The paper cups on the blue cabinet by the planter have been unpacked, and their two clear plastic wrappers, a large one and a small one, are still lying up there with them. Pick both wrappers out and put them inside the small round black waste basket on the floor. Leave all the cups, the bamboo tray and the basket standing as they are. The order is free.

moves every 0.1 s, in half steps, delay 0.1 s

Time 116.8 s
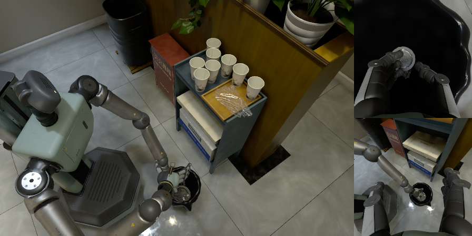C558 R491759348515558580597507476126t500425645i523574647m500574647r477574647e418737254 L499908367540589479482485403031t500512645i523468650m500463650r477468651e444787427

Li500485500m500485499r500485500
Li500485499m500485498r500485499
Li500485498m500486498r500485498
Li500485497m500489498r500485497
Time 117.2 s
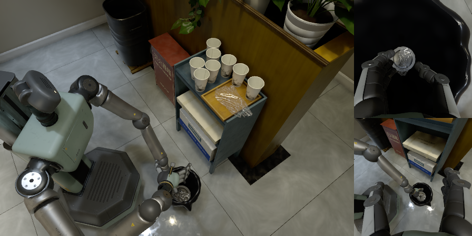C558 R491759348516558580597507476126t500425645i523574647m500574647r477574647e418737254 L499908367540589479482485403049t500512645i523450651m500445649r477450651e444787427

L500492500i500485497m500492499r500485497
L500474500i500485496m500494499r500485496
L502450501i500485495m500494499r500485495
L500428500i500486494r500486494
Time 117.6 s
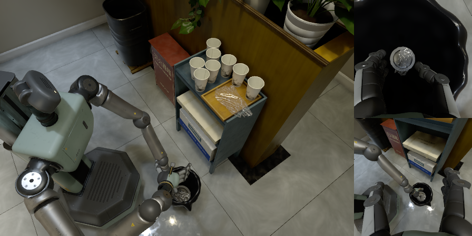C558 R491759348515558580597507476126t500425645i523574647m500574647r477574647e418737254 L499906366540589479482485403060t500512645i523433647m500434647r477433648e445786429

L500414500i500486494r500486494
L502402501i500486493r500486493
L503396503i500487492r500486492
L505396507i500489493r500487492
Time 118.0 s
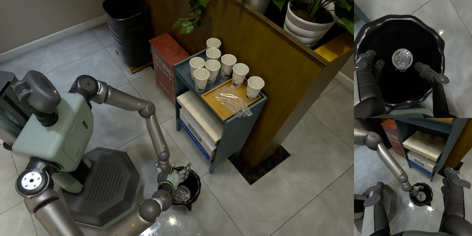C558 R491759349515558580597507476126t500425645i523574647m500574647r477574647e418737254 L499887367540589479482485403063t500511645i523416641m500430647r477416641e453777441

L508396509i500492495r500490494
L511398515502502501500r500493495
L514398520503504500500i500496498r500494496
L518400523504506498500i500496498r500494496
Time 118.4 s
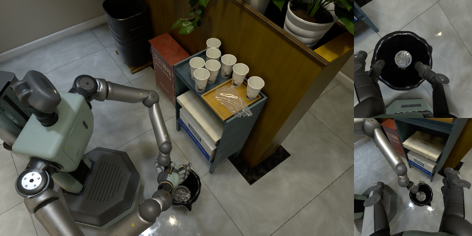C558 R491759349515558580597507476126t500425645i523574647m500574647r477574647e418737254 L500865369540589479482485403064t500512645i523405634m500430647r477403633e458766452

L519402527504506498500i500496497
L522402529503506497500i500496497r500498498
L522404529503506497500i500495497r500498498
L522402529504506498500r500497497
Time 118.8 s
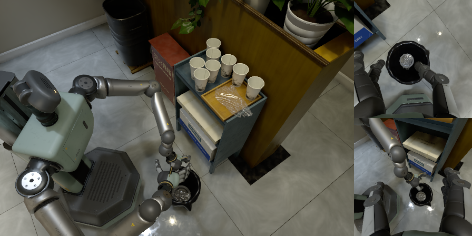C558 R491759349515558580597507476126t500425645i523574647m500574647r477574647e418737254 L504843375541589479477488403064t500512645i523400631m500430647r477398630e461755460

L521404531504506498500r500496496
L521404531504506498500r500497497
L521400531504504498500i500498498
L522404529504504498500
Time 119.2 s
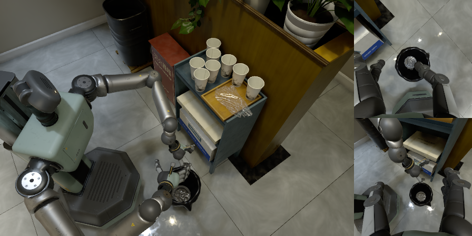C558 R491759349515558580597507476126t500425645i523574647m500574647r477574647e418737254 L509821381542588479472491404064t500512645i523397629m500430647r477397629e462743467

L522404529504506498500
L521402531501506498500
L520402530503506497500e496438520
L521402531504506498500e497418513
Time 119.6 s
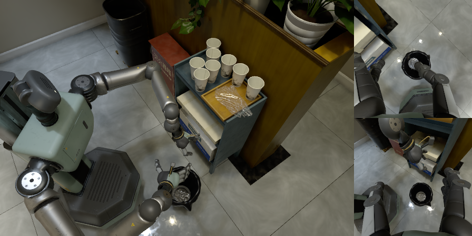C558 R491759349515558580597507476126t500425645i523574647m500574647r477574647e418737254 L514800388543588480469493405064t500512645i523396628m500430647r477396628e462732472

L522402529504506498500e492414512
L523402532504504498500e487420512
L521402531504506498500e484422510
L523404532504506498500e482426506
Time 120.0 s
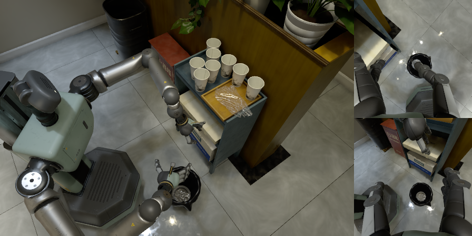C558 R491759349515558580597507476126t500425645i523574647m500574647r477574647e418737254 L519778395544588480465496406064t500512645i523396628m500430647r477396628e460714476

L530408536503506497500e479432506
L539414544504504495500e479444506
L544424550505504497500e479444500
L553436555504506498500e480446496
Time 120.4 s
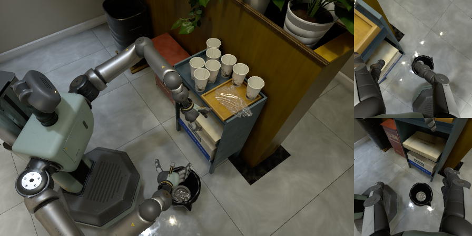C558 R491759349515558580597507476126t500425645i523574647m500574647r477574647e418737254 L526758403545587480461499408064t500512645i523396628m500430647r477396628e455699478

L560446559503506497500
L562464560503504497500
L562478557503504497500
L554488551503504497500
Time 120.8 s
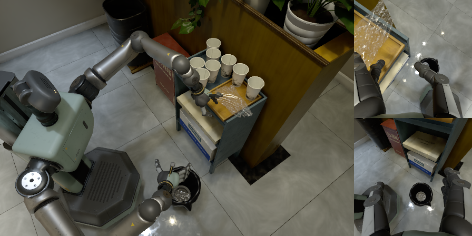C558 R491759349516558580597507476126t500425645i523574647m500574647r477574647e418737254 L539747416545587481457502410064t500512645i523396628m500430647r477396628e452691478

R497498500 L548496546503504497500
L541498538503502497500
L535500533503502497500
L529502527
